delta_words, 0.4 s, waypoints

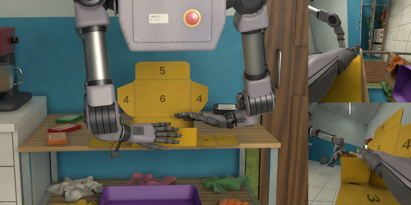R 150 460 1757, -67 69 -28, -74 -61 28, 30, tips 56 104 74, 30 143 97, 5 154 102, -20 144 98, -44 122 85. L 1 486 1707, 42 57 71, -91 31 29, 29, tips 55 -104 74, 30 -143 97, 5 -153 102, -20 -144 97, -44 -122 86. Base. Camera 1309, 0 18 98, 100 1 0

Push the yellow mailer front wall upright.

R down 7 near 3 tipnear 4 close 1t500500500i500500500m500500500r501500500l501495506 L left 1 up 3 away 10 tipaway 0 close 1t500500500i500501501r500501502l500499498 B500500500
